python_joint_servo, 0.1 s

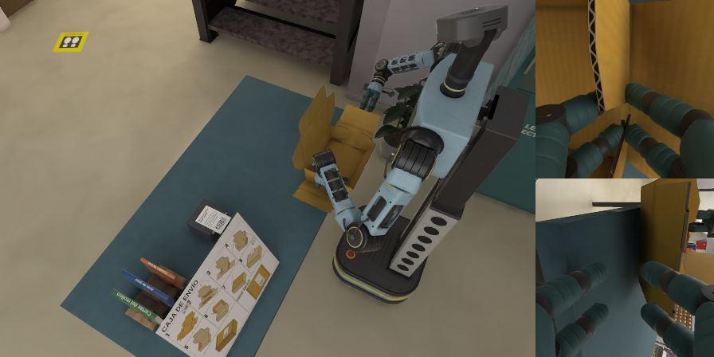R joints 3 57 -34 64 136 -82 -128, 330 -307 826, 0 93 -37, 0 37 93, 24, tips 18 -20 131, 19 20 131, -19 21 131, -19 -21 131. L joints 4 39 -37 118 43 -86 -44, 329 140 829, -3 -22 -98, 0 98 -22, 0, tips 19 6 130, 19 -8 130, -19 -7 131, -19 7 131. Torso joints 777. Base. Camera 108 932 2121, 29 -46 -84, -88 -48 -4
right.servo_j([0.046, 0.997, -0.585, 1.124, 2.371, -1.424, -2.233])
right.gripper.move(0.024)
right.move_thumb(0.018, -0.020, 0.131)
right.move_index(0.019, 0.020, 0.131)
right.move_middle(-0.019, 0.021, 0.131)
right.move_ring(-0.019, -0.021, 0.131)
left.servo_j([0.072, 0.682, -0.648, 2.062, 0.751, -1.508, -0.777])
left.gripper.move(0.000)
left.move_thumb(0.019, 0.006, 0.130)
left.move_index(0.019, -0.008, 0.130)
left.move_middle(-0.019, -0.007, 0.131)
left.move_ring(-0.019, 0.007, 0.131)
torso.move(0.777)
base.move(0.000, 0.000, 0.000)

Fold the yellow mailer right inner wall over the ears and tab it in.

right.move_thumb(0.018, -0.021, 0.131)
right.move_middle(-0.019, 0.020, 0.131)
right.move_ring(-0.019, -0.020, 0.131)
left.servo_j([0.069, 0.684, -0.648, 2.061, 0.749, -1.501, -0.779])
left.move_thumb(0.019, -0.004, 0.126)
left.move_index(0.019, 0.010, 0.121)
left.move_middle(-0.019, 0.013, 0.120)
left.move_ring(-0.019, -0.014, 0.120)
